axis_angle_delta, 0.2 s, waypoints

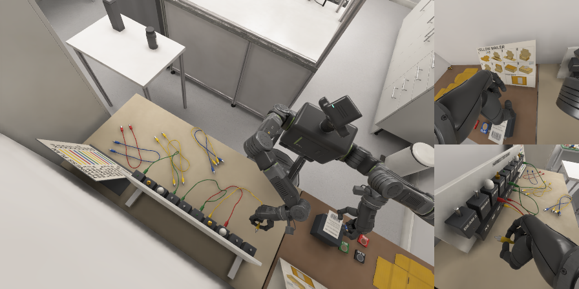R 610 -51 137, 48 11 -87, 5 -99 -9, 1, tips 18 35 106, 19 57 108, 7 45 63, -10 42 56, -22 42 51. L 468 180 320, 16 -23 -96, -82 -57 0, 12, tips 17 -28 106, 17 -66 108, 7 -43 74, -10 -40 66, -22 -39 59. Base. Camera 812 -245 1105, -42 -16 -89, -53 85 9

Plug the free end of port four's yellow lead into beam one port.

right position: 3.9 0.1 0.2; rotation: 0.14 -0.07 -0.99 2.7; gripper: 0.0; thumb: 0.3 1.8 -1.2; index: 0.4 -1.8 -1.3; middle: 0.0 0.0 0.0; ring: 0.0 0.0 0.0; little: 0.0 0.0 0.0
left position: 0.1 0.0 0.0; rotation: 0.84 0.35 -0.41 0.1; gripper: 1.2; thumb: 0.0 0.0 0.0; index: 0.0 0.0 0.0; middle: 0.0 0.0 0.0; ring: 0.0 0.0 0.0; little: 0.0 0.0 0.0
base: 0.0 0.0 0.0
